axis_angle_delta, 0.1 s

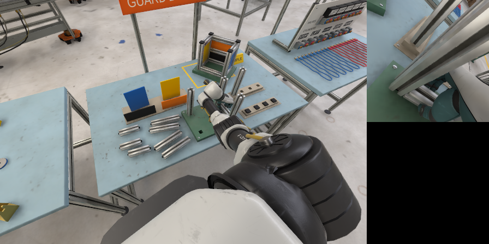R 411 -604 47, -7 -2 -100, -19 -98 3, 22, tips 15 29 124, 23 66 125, 6 66 125, -10 43 56, -22 41 51. Base. Head -35 55. Camera 51 -47 766, 47 -33 -82, -57 -82 0

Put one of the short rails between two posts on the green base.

position: 0.0 0.1 -0.2; rotation: -0.33 -0.48 -0.81 0.1; gripper: 0.7; thumb: 0.2 1.5 -0.4; index: -0.1 -0.6 -0.2; middle: -0.1 -0.9 -0.4; ring: 0.0 0.0 0.0; little: 0.1 0.0 0.0
base: 0.0 0.0 0.0
head: 0.1 0.0
